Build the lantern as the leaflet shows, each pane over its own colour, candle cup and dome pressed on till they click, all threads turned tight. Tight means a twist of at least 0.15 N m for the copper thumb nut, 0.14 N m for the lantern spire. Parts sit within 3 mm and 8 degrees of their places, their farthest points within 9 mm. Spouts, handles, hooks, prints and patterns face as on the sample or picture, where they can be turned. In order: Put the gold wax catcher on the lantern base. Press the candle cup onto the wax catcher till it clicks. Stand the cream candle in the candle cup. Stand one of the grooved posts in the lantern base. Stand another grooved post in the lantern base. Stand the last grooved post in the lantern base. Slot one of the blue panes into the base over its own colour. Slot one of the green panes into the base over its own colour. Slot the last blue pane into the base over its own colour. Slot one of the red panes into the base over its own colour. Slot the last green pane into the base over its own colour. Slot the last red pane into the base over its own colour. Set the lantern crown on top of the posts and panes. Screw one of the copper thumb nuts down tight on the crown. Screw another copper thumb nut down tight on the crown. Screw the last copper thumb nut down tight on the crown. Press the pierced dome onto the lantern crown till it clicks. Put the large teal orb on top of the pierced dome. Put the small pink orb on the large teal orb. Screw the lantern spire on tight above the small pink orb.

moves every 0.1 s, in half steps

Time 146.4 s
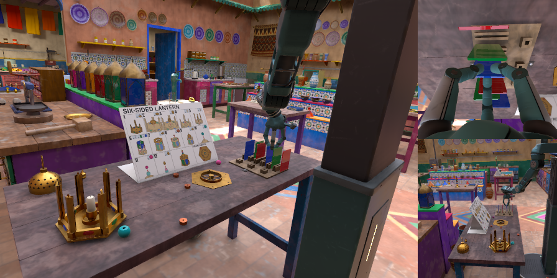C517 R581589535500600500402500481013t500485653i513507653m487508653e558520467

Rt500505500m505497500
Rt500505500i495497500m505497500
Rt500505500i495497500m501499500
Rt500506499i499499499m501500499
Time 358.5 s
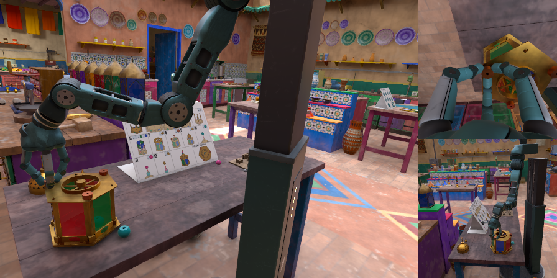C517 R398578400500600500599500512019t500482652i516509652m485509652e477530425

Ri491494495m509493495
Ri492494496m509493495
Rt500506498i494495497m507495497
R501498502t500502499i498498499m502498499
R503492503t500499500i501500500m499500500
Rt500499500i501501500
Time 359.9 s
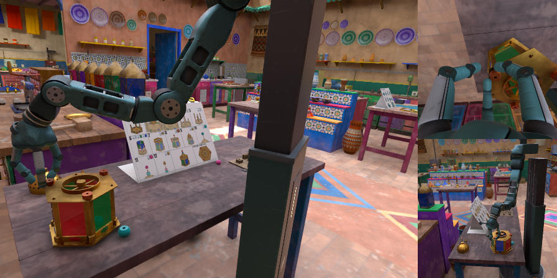C517 R392577399500600500599500512031t500477652i520512652m478513652e472528424

R532502478t500499501
R557500480
R562500476
R532498499i495497499
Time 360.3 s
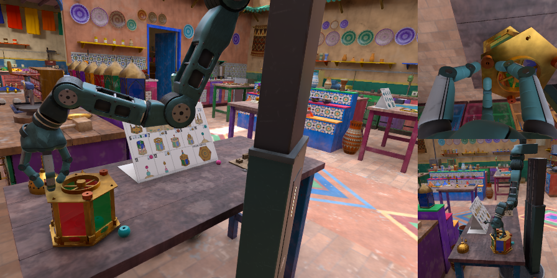C517 R402576395499600500599501512031t500476653i520512652m480512652e478531424

R501502534m499500500
R490504559
R493504566i501501501
R486504530t500505498
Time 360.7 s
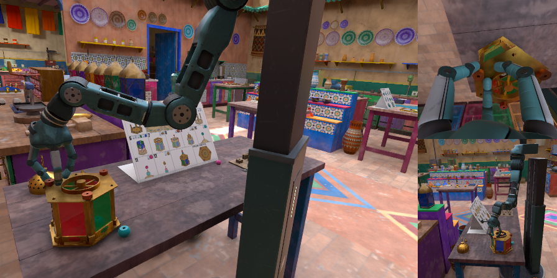C517 R401577405500600500599500512031t500475653i520512652m479512652e480532428

R468498485t500502499
R454498463
R449498461t500499500
R483502470m505497499
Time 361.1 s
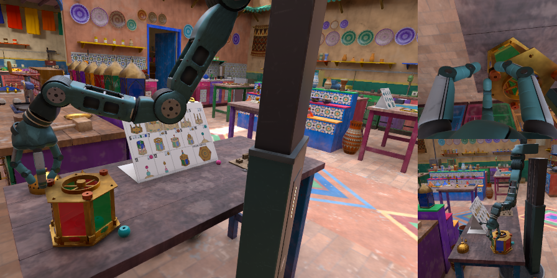C517 R392577399500600500599500512032t500476652i521512653m478513653e472528424

R530500479
R558498482
R563498475
R533498501i495497498
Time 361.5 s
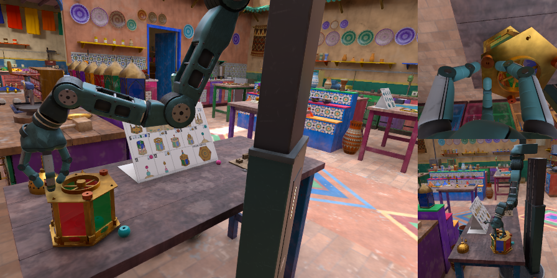C517 R402576395499600500599501512031t500476652i520512653m479512653e478531424

R501502532
R486506543
R483506537t500502500i502501501
R489504515
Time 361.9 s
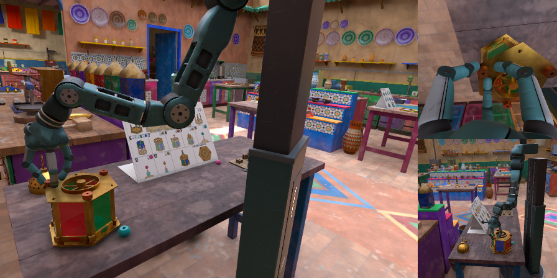C517 R399577402500600500599500512031t500475653i520512652m480512653e479531427

R491498489t500503500
R495498483t500501500
R495498489
Rt500499500
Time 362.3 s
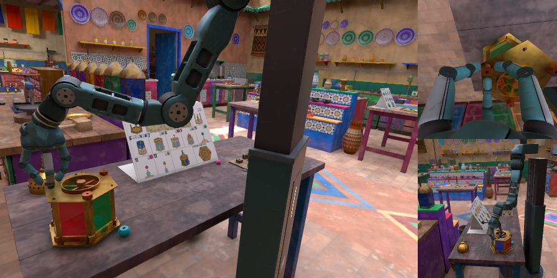C517 R399577399500600500599500512031t500477653i521512653m480512653e477530425

hold
hold
hold
hold
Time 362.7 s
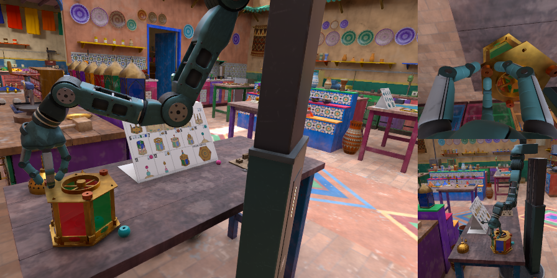C517 R399577400500600500599500512031t500476653i521512653m480512653e477530425

R500500500
hold
R501500502
hold
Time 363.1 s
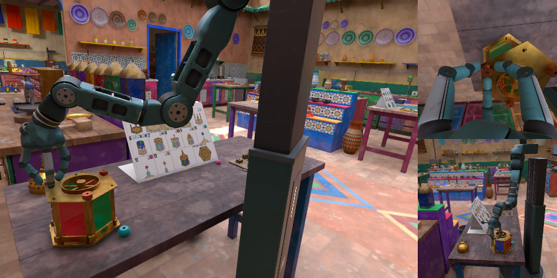C517 R399577400500600500599500512031t500476653i521512653m480512653e477530426

hold
R500486500500498500500t500505500i495497500m505497500
R500474500500494500500
R500482500500494500500t500505500i495497500m505497500
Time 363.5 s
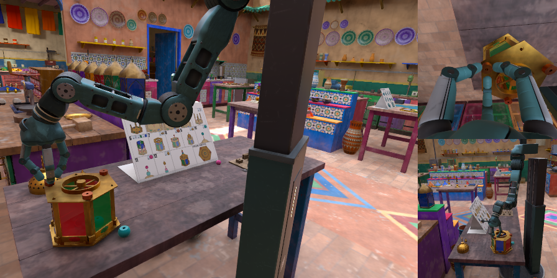C517 R399574400500600500599500515023t500480653i517510653m483510653e476530426

R500498500500494500500t500502499i497499499m502499499
Rt500505498i494496497m506496497
Rt500501499i498499499m502499499
Rt500503499i495497498m505497498
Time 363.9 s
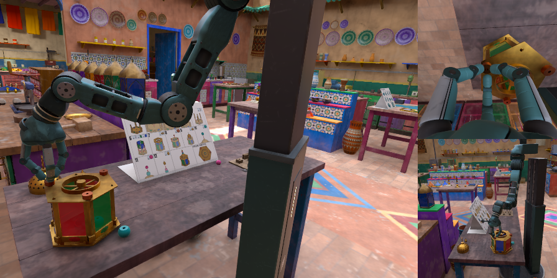C517 R399574400500600500599500516014t500483651i513507651m487507651e476530426

Rt500505498i493496497m507496497
Rt500507498i491495496m509495496
Rt500506498
Rt500496503i507504504m493504504
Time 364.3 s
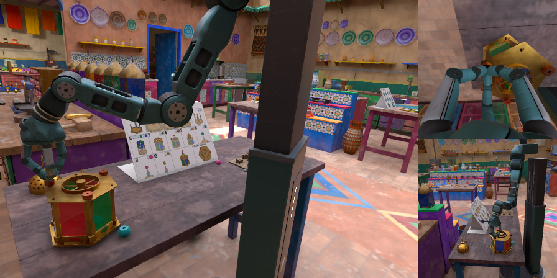C517 R399574400500600500599500516001t500490649i507504649m493504649e476530426

R499500498
hold
hold
hold
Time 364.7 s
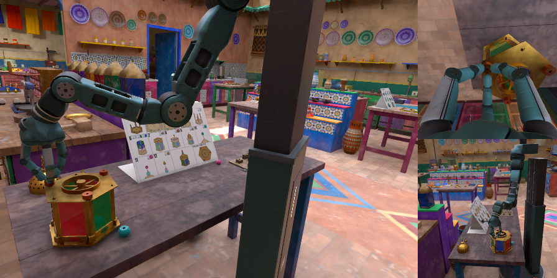C517 R399574400500600500599500516015t500484653i514508653m486508653e476530426

R501510502500546500500
R501516502500592500500
R499512498500612500500
R501510497502612499500
